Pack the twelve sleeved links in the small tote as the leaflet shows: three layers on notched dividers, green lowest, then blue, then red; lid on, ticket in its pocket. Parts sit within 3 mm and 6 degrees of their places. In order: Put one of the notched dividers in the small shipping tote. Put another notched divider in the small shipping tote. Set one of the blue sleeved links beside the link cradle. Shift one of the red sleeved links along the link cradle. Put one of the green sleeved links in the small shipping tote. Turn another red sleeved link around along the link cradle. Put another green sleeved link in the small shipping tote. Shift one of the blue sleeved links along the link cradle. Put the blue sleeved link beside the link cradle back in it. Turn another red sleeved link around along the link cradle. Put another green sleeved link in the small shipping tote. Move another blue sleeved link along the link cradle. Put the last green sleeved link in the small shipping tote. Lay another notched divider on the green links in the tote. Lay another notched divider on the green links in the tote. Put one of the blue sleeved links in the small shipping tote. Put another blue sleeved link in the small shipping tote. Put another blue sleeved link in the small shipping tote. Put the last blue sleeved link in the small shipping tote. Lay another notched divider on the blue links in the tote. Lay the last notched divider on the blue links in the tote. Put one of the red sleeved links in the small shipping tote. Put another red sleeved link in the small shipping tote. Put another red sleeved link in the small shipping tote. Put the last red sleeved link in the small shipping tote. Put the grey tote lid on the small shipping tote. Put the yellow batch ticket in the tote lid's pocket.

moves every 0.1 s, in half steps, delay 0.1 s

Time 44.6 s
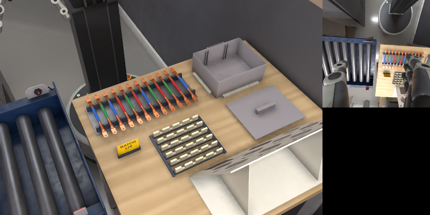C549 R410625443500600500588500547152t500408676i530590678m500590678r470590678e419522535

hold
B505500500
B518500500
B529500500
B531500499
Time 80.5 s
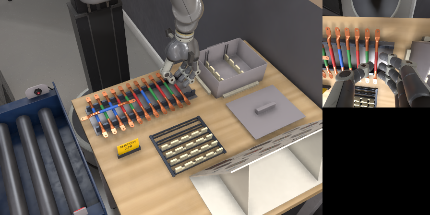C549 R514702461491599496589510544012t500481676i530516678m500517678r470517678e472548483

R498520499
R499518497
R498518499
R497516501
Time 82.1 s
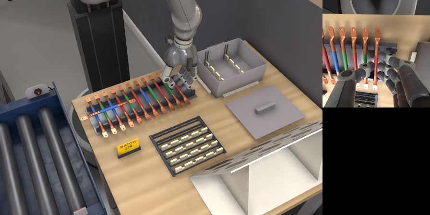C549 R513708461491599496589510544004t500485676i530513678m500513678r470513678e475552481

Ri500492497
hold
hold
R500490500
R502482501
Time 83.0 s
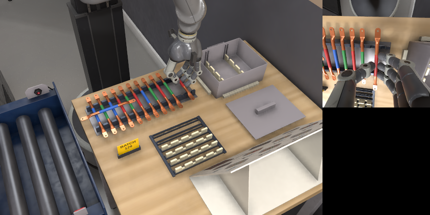C549 R517703463491600496589510544004t500486675i530512678m500513678r470513678e475549483

R515506507
R504502501501500498500
hold
hold
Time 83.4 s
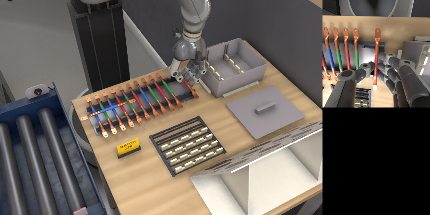C549 R520704464491600496589509544004t500486675i530512678m500513678r470513678e477550483

R500510500501500498500
R500518500501500496500
R499518497
R499516497
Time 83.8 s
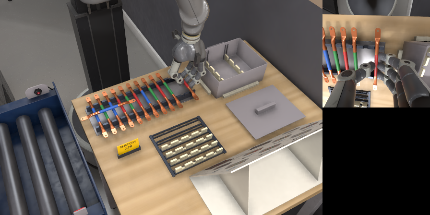C549 R520706464493600496589508544004t500486675i530512678m500513678r470513678e477551482

R500510500
Rt500511496i500494498m500494498r500494498
Rt500504498i500498499m500498499r500498499
Rt500499500i500501500m500501500r500501500
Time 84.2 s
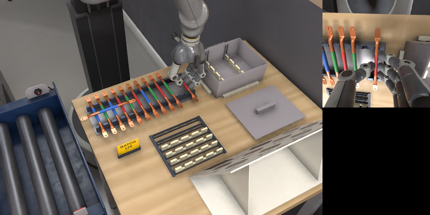C549 R520708464493600496589508544004t500485675i530512678m500513678r470513678e478553481

Rt500498500i500502500m500502500r500502500
Rt500497500i500503500m500503500r500503500
hold
hold
Ri500501500m500501500
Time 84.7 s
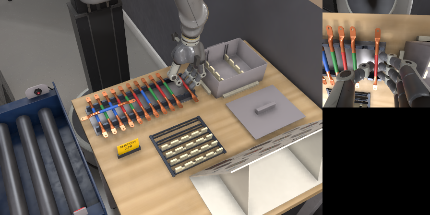C549 R520708464493600496589508544011t500482676i530516678m500516678r470516678e478553481

Ri500501500
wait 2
R500492500
R500482500
R500472500
R496468499499500504500
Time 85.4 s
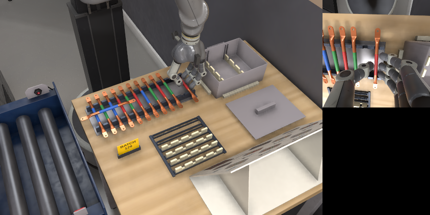C549 R520706464493600496589508544011t500482676i530516678m500516678r470516678e477552482

R485470493493500515500
R473476487487500527500
R462488480482500536500
R457502478481500540500
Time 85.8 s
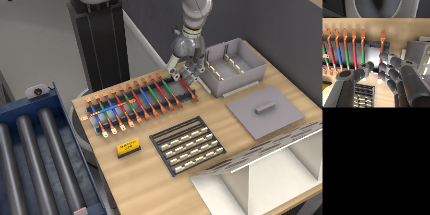C549 R516699462483598491588519544011t500482676i530517678m500516678r470517678e479548487

R466514483484500531500e555528511
R481518488490500520500e539526502
R489512494494498511500e523518499
R498504499
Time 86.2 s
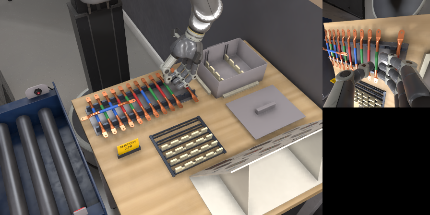C549 R509701458462591482581542540011t500482676i530517678m500516678r470517678e490553490

hold
hold
R496508499
R494516498500502500500
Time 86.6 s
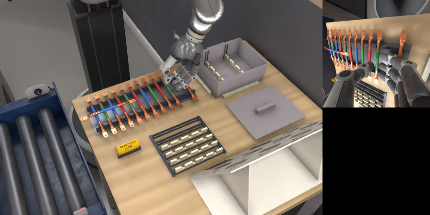C549 R509702458461590480580544541011t500482676i530517678m500516678r470517678e491553490

R494520498
R496520499
R496518499
R496514499
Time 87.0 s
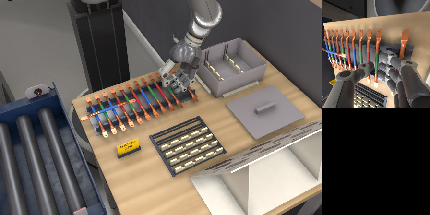C549 R507706458461590481580544540011t500482676i530517678m500516678r470517678e493556488

R498510499
hold
hold
Rt500504500i500496500m500496500r500495500
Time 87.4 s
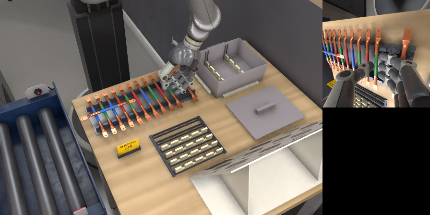C549 R507708458461590481581544540011t500482676i530516678m500516678r470516678e493557488

Ri500495500m500495500r500494500
Rt500504500m500495500
Rt500499500i500495500m500495500r500499500
Rt500504498i500499499m500498499r500498498
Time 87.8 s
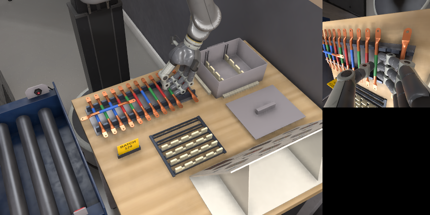C549 R507708458461590481580544540006t500483676i530512678m500512679r470512679e493557488

Rt500510496i500496498m500496498r500495498
Rt500516493i500494497m500494497r500492497
Rt500516493i500493497m500493497r500492497
hold
Rm500492497r500492497
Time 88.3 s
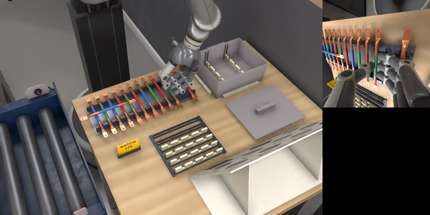C549 R507708458461590481580544540004t500485675i530512678m500512678r470512678e493557488

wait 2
R500490500
R500480500
R501468503500502500500
R507454504500506500500
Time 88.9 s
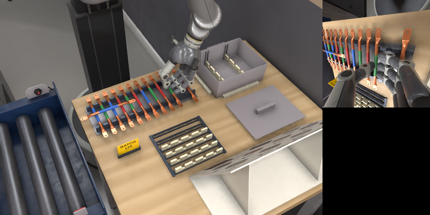C549 R507706458461590480580544540004t500485675i530512678m500512678r470512678e493556488

R525438514499522502500
R544428526499538504500
R563434539499554504500
R575446547501566504500
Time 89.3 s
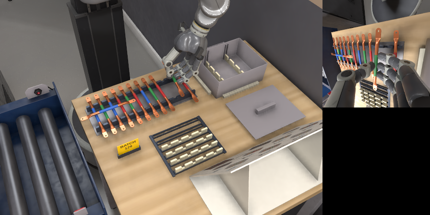C549 R512693461458589486585545527004t500485675i530512678m500512678r470512678e490550493

R581462551502572507500
R582474551502574507500
R582486551503572505500
R581492550503572505500
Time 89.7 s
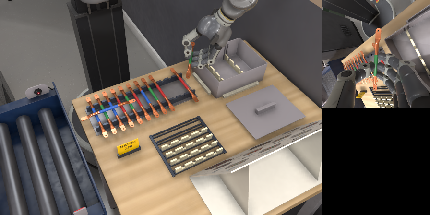C549 R529684472453588510586548481004t500485675i530512678m500512678r470512678e496554494

R578500552503574503500
R576506551503574503500
R571514547504566501500
R563522541504558501500
